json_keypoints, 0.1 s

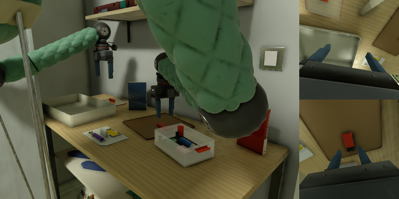R 686 149 811, -1 0 -100, 96 -28 -1, 49. L 623 509 944, 0 0 -100, 0 -100 0, 110. Camera 54 -447 1097, 65 71 -25, 74 -68 -1
{"right": {"points": [687.1, 149.5, 930.7, 653.2, 158.7, 810.9, 719.3, 139.5, 810.4]}, "left": {"points": [623.5, 509.4, 1064.4, 623.2, 444.2, 944.5, 623.2, 574.2, 944.3]}}

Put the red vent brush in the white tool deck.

{"right": {"points": [689.0, 154.8, 913.0, 655.7, 164.5, 793.1, 721.8, 145.3, 792.9]}, "left": {"points": [623.5, 509.1, 1064.5, 623.4, 444.1, 944.5, 623.3, 574.1, 944.5]}}
